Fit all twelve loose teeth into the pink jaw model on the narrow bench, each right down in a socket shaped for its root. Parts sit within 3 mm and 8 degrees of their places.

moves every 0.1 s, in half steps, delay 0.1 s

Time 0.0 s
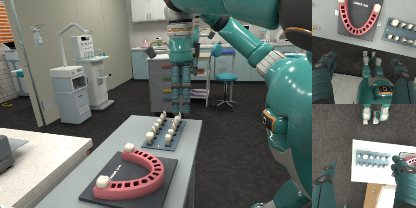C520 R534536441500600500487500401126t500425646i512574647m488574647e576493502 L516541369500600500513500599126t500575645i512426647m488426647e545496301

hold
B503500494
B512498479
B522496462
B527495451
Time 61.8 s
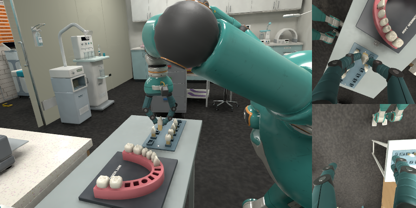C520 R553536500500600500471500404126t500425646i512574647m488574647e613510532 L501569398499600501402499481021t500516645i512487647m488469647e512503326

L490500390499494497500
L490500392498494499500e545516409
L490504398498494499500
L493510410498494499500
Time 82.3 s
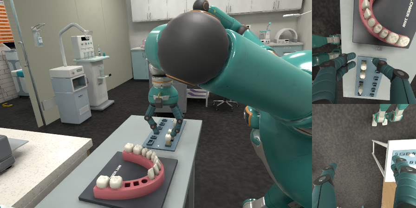C520 R553536500500600500471500404126t500425646i512574647m488574647e613510532 L506574397500600500402500520039t500529646i512473647m488473646e511506325

L526500598502482501500
L526500598502482501500e495486597
L528502597500482500500
L528504597500482500500
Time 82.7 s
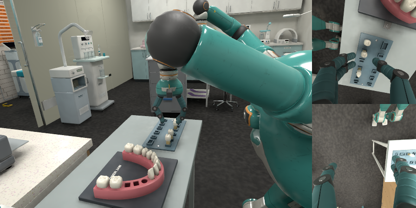C520 R553536500500600500471500404126t500425646i512574647m488574647e613510532 L512574419500600500400500507039t500529646i512473647m488473646e509504347

L522510582502484501500
L516518562502488501500
L510516535
L504508514
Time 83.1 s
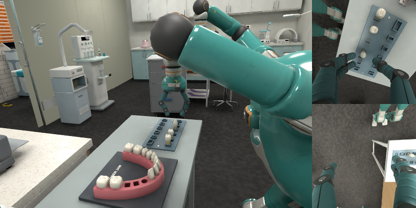C520 R553536500500600500471500404126t500425646i512574647m488574647e613510532 L516577434500600500400500497039t500529646i512473647m488473646e510504360

hold
hold
L498522499t500494499i500505500m500505500
L500544500500498500500
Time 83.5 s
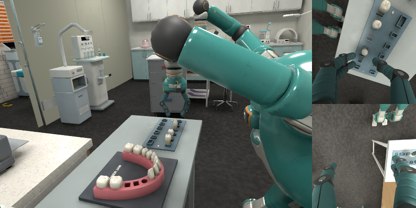C520 R553536500500600500471500404126t500425646i512574647m488574647e613510532 L517578435500600500400500496039t500529646i512473647m488473646e510505362

L501548498i500505500m500505500
L501536498i500502500m500501500
L500520500t500495499i500504499m500503499
Lt500499500i500501500m500501500
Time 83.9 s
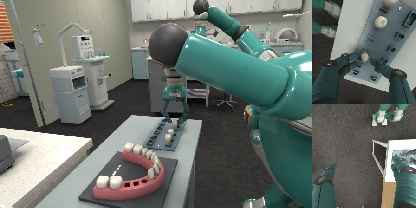C520 R553536500500600500471500404126t500425646i512574647m488574647e613510532 L517586435500600500400500495028t500523645i512478647m488478646e508509363

Lt500496499i500504499m500504499
Lt500501501i500500501m500500501
Lt500498501i500502501m500496501
Lt500498501i500502501m500496501
Lt500497500i500503500m500497500
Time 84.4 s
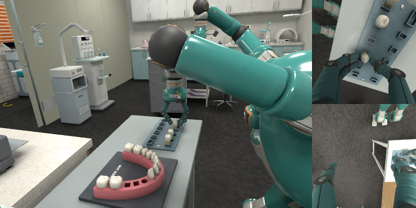C520 R553536500500600500471500404126t500425646i512574647m488574647e613510532 L517587435500600500400500495024t500521645i512480647m488479647e508509363

Li500504500m500497500
Li500504500
Li500504499m500497500
Li500504499m500497500
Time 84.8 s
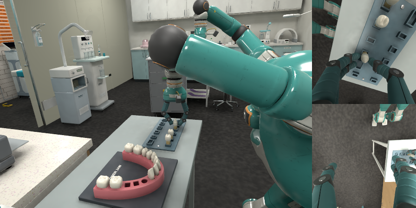C520 R553536500500600500471500404126t500425646i512574647m488574647e613510532 L517587435500600500400500495022t500518645i512484647m488475647e508509363

Li500504499m500497500
Li500504499m500497500
Li500504499m500497500
Lt500499500i500504499m500497500
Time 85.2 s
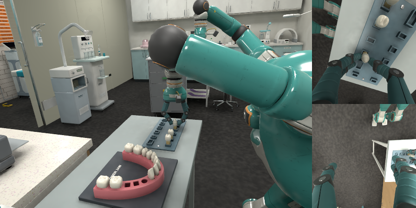C520 R553536500500600500471500404126t500425646i512574647m488574647e613510532 L517587435500600500400500495022t500518645i512488646m488471647e508509363

Lt500498500
Lt500497500
L500498500
L500482500t500496500
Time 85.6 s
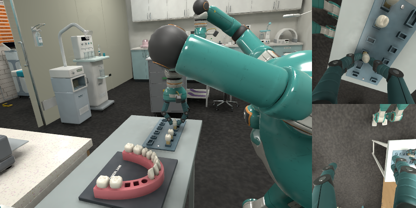C520 R553536500500600500471500404126t500425646i512574647m488574647e613510532 L517587435500600500400500495022t500518646i512489646m488469647e508509363

L500460500500502500500t500496499
L499434497500506500500e516464490
L497422491500510500500e516462482
L489438461500516500500
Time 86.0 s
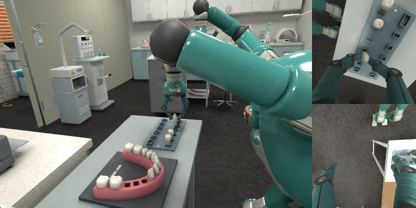C520 R553536500500600500471500404126t500425646i512574647m488574647e613510532 L517579435500600500400500497021t500517646i512488647m488469647e510505362

L478462428500522500500
L470482407500524500500
L470494403500524500500
L470498403500524500500
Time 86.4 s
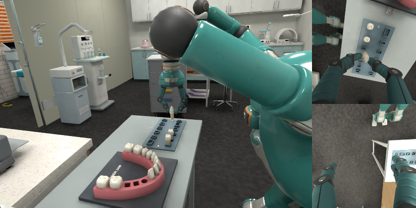C520 R553536500500600500471500404126t500425646i512574647m488574647e613510532 L512569419499600501401499514021t500517646i512488647m488469647e510503341

L472500403498524499500
L470500403497524501500e517508407
L470498403497524501500
L470498401498524499500
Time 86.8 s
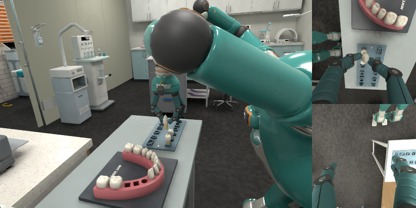C520 R553536500500600500471500404126t500425646i512574647m488574647e613510532 L505569398499600501405499532021t500517646i512488647m488469647e513506320

L470498403500524500500
L470498403500524500500
L470498403498524499500
L470498403498524499500
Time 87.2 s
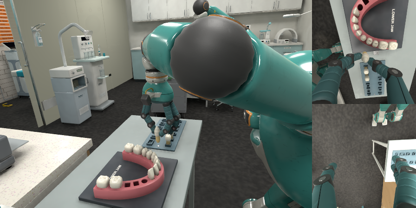C520 R553536500500600500471500404126t500425646i512574647m488574647e613510532 L499568377499600501413499549021t500517646i512488647m488469647e520511302

L470498403500524500500e548516433
L472504409500522500500
L476514421499520502500
L486528452497516501500
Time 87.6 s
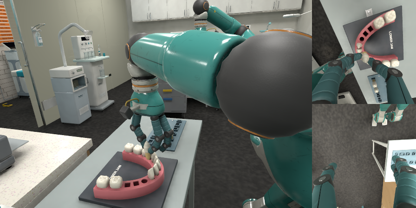C520 R553536500500600500471500404126t500425646i512574647m488574647e613510532 L493568359499600501421499561021t500517646i512488647m488469647e528514291

L493536481498510499500
L499526497
hold
L500500500499500502500
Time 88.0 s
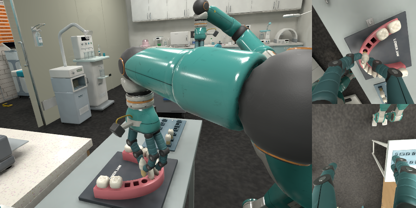C520 R553536500500600500471500404126t500425646i512574647m488574647e613510532 L491575352500600501426499567021t500516646i512488647m488469647e531517287

hold
hold
L499510502504500501500
L501520503505502504500
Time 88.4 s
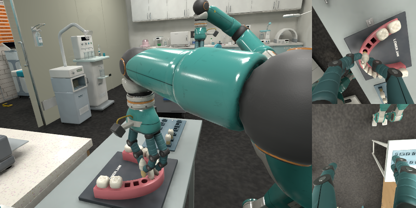C520 R553536500500600500471500404126t500425646i512574647m488574647e613510532 L491575352499600501426499568021t500516646i512488647m488469647e531517287

L502524501
L500522500
L499520502
L500522500
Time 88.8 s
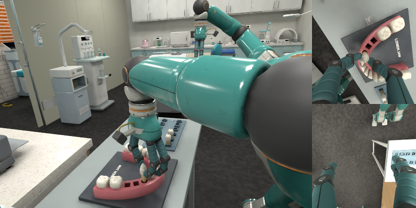C520 R553536500500600500471500404126t500425646i512574647m488574647e613510532 L491579352497600503427496568021t500516646i512488647m488469647e531518286

L500522500
L500520500
L500512500
hold
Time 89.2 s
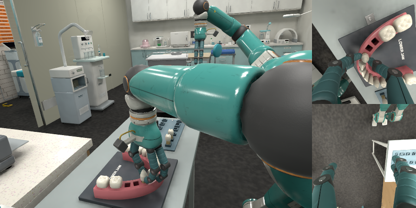C520 R553536500500600500471500404126t500425646i512574647m488574647e613510532 L491584352497600503427496568021t500516646i512488647m488469647e531519286

hold
L500500500t500501500i500502500
Lt500500499i500501500
Lt500501500i500498500m500498500
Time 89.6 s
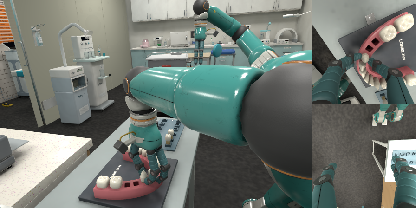C520 R553536500500600500471500404126t500425646i512574647m488574647e613510532 L491584352497600503427496568022t500517646i512488647m488469647e531519286

Lt500502500i500497500m500497500
Lt500504500i500496500m500495500
Lt500511500i500488500m500492500
L500498500t500513500i500485500m500492500
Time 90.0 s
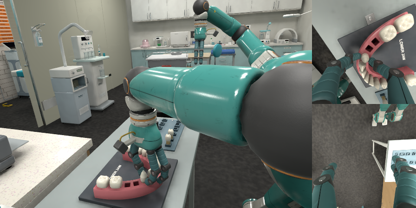C520 R553536500500600500471500404126t500425646i512574647m488574647e613510532 L491584352497600503427496568028t500520646i512485647m488466647e531519286

L499482502t500507500i500489500m500498500
L501452504m500503500
L508442528500490500500i500499500m500506500
L521460567500476500500m500507500e468474540
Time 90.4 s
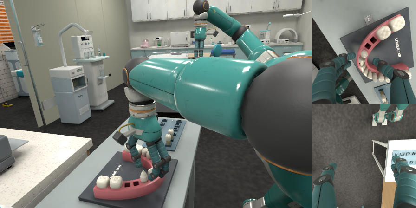C520 R553536500500600500471500404126t500425646i512574647m488574647e613510532 L492576355497600503425496566044t500529646i512472647m488464647e530518288

L529484595499466497500m500507500e451470564
L532496606499464497500m500508500e445472577
L533500609499464497500
L532500606501462498500
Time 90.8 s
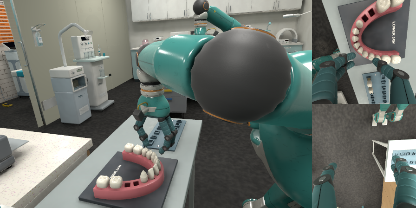C520 R553536500500600500471500404126t500425646i512574647m488574647e613510532 L499574377498600501411498545040t500529646i512472647m488472647e519512303

L532502606501462498500
L534502607501462498500e465476600
L534500607501464498500e474474603
L530500604501464498500
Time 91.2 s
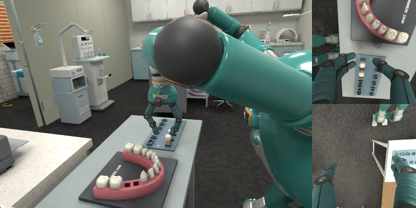C520 R553536500500600500471500404126t500425646i512574647m488574647e613510532 L505574397499600500402499521039t500529646i512472647m488473647e512508319

L528508591501468498500
L521518574502476501500
L513520546502484501500
L505510518
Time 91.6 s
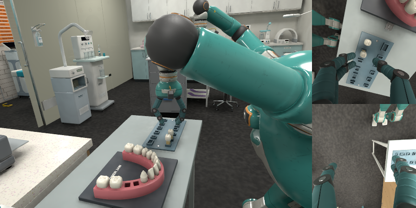C520 R553536500500600500471500404126t500425646i512574647m488574647e613510532 L510577415500600500400500500039t500529646i512472647m488473647e508506340

hold
hold
hold
L500524500t500495500i500505500m500505500
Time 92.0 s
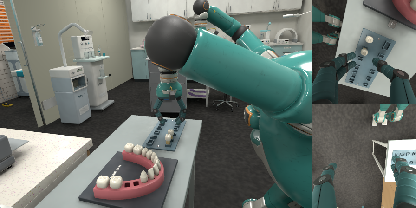C520 R553536500500600500471500404126t500425646i512574647m488574647e613510532 L511577416500600501400500499039t500529646i512472647m488473647e508506342

L501546498t500494500
L501548498498500499500i500505500
L500536500t500496499i500503499m500504499
L500522500t500499500i500502500m500501500
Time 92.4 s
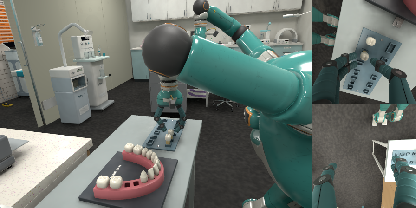C520 R553536500500600500471500404126t500425646i512574647m488574647e613510532 L511586416500600500400500499028t500523646i512478647m488478647e506510343

L500508500i500501500
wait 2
Lt500496500i500502501m500498500
hold
Lt500496500
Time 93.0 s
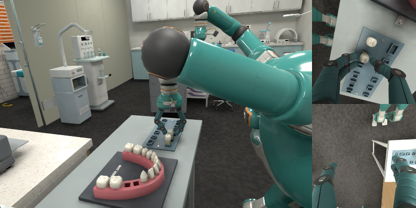C520 R553536500500600500471500404126t500425646i512574647m488574647e613510532 L511587416500600500400500499026t500521646i512479647m488478647e506511343

Lt500497500i500504500m500497500
Li500504499
Li500504499m500497500
Li500504499m500497500
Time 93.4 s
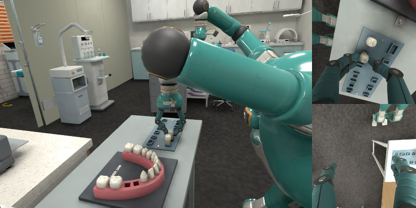C520 R553536500500600500471500404126t500425646i512574647m488574647e613510532 L511587416500600500400500499022t500518646i512482647m488475647e506511343

hold
Lt500499499i500504499m500497499
Li500504499m500497500
Lt500498499m500497500
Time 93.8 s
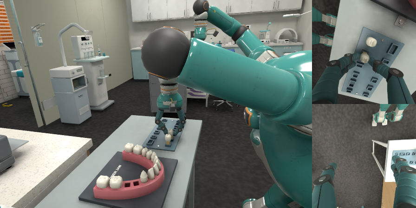C520 R553536500500600500471500404126t500425646i512574647m488574647e613510532 L511587416500600500400500499023t500518646i512485647m488472647e506511343

Lt500497499m500497500
L500496500
L500478500t500496499
L500454500e513472493
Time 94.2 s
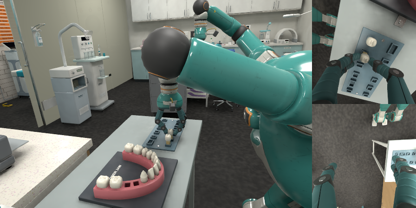C520 R553536500500600500471500404126t500425646i512574647m488574647e613510532 L511586416500600500400500499024t500518645i512485647m488469647e506511343

L497430495499510502500
L495418484499520502500
L483440453500530500500
L470470421501536498500
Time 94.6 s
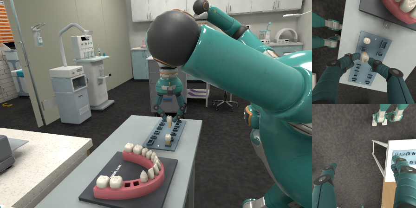C520 R554536500500600500471500404126t500425646i512574647m488574647e613510532 L509570412499600500401499512023t500517645i512484647m488469647e509504336

L463490403499538497500
L462496400498538499500
L462498400500538500500e527516408
L461498402500538500500
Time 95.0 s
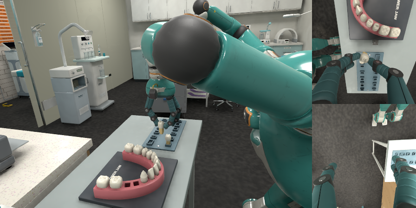C520 R553536500500600500471500404126t500425646i512574647m488574647e613510532 L502569393500600500407500536023t500517645i512484647m488469647e512508321

L462496400499538502500
L462498400499538502500
L462498400498538499500
L462498400498538499500
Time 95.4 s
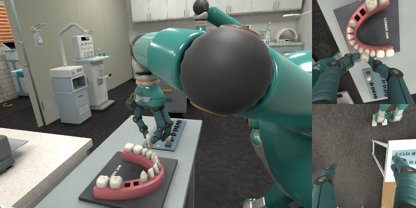C520 R553536500500600500471500404126t500425646i512574647m488574647e613510532 L493568371499600501421499561023t500517645i512484647m488469647e519512302

L465502405500538500500
L468510415500536500500
L478526443498528499500
L491538476498518499500e510504488
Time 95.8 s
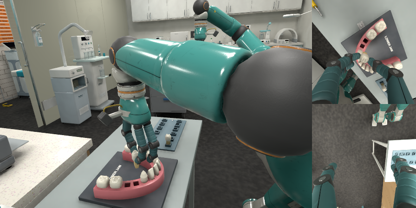C520 R553536500500600500471500404126t500425646i512574647m488574647e613510532 L486570352500600501440499580023t500517645i512484647m488469647e528517290

L499528496499508502500
L499508502
L500502500500500500500
hold
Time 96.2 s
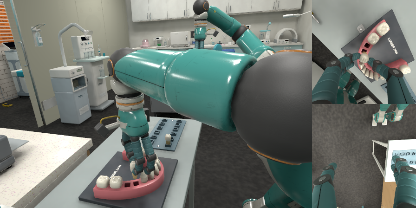C520 R553536500500600500471500404126t500425646i512574647m488574647e613510532 L486574350499600501444499583023t500517645i512484647m488469647e529518288

hold
L501510503498500499500
L501520503496500499500
L502524501
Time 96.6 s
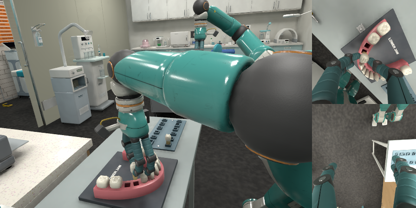C520 R553536500500600500471500404126t500425646i512574647m488574647e613510532 L486576351500600500444500583023t500517645i512484647m488469647e529518289

L500522500
L500522500
L500524500
L500522500
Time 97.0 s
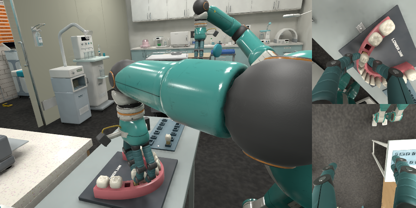C520 R553536500500600500471500404126t500425646i512574647m488574647e613510532 L486582351500600499444501583023t500517645i512484647m488469647e528519289

L500520500
hold
L500504500
Lt500501500
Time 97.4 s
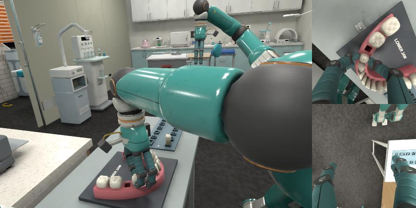C520 R553536500500600500471500404126t500425646i512574647m488574647e613510532 L486584351500600499444501583023t500517645i512484647m488469647e528520289

Lt500502501
Li500503499
L500500500t500499500i500501500
Lt500499499i500499500m500499500
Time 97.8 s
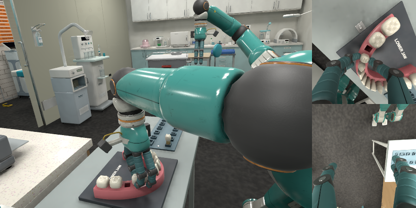C520 R553536500500600500471500404126t500425646i512574647m488574647e613510532 L486584350500600499444501583025t500519646i512485647m488469647e528520289

Lt500500499i500497500m500497500
L500498500t500503499i500496500m500496500
Lt500504500i500495500m500495500
Lt500512500i500487500m500493500
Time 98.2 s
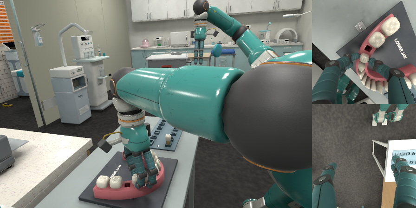C520 R553536500500600500471500404126t500425646i512574647m488574647e613510532 L486584351500600499444501583029t500520645i512482647m488466647e528520289

Lm500496500
L500486500t500505500i500494500m500502500
L499458502m500506500
L505446516500492500500m500508500
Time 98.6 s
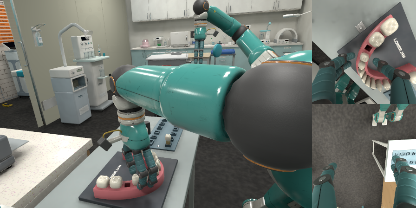C520 R553536500500600500471500404126t500425646i512574647m488574647e613510532 L486580351500600499444501583044t500529645i512472647m488464647e528519289

L515456538501480498500i500501500m500508500
L522476557500470500500i500501500m500507500
L525490567500466500500e474482536
L527500567500466500500
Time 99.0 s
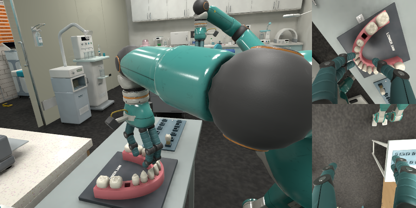C520 R553536500500600500471500404126t500425646i512574647m488574647e613510532 L490574361500600499429501570039t500528645i512473647m488472647e524516295

L527502569500466500500m500501500
L527502569502464501500
L525500568502464501500
L525500568502466501500
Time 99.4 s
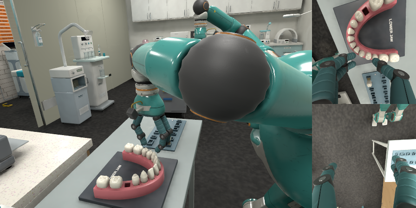C520 R553536500500600500471500404126t500425646i512574647m488574647e613510532 L495574375500600500415500552038t500528645i512473647m488473647e519514302

L527502567500466500500e477482554
L527502567500464500500e480478559
L527500569502464501500
L527500569502466501500
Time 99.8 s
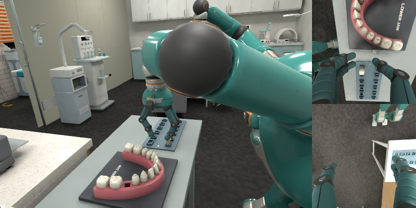C520 R553536500500600500471500404126t500425646i512574647m488574647e613510532 L501574389500600500404500528038t500528645i512473647m488473647e513510314

L527504567500466500500
L524510564500468500500
L521518555502474501500
L514518536501482503500
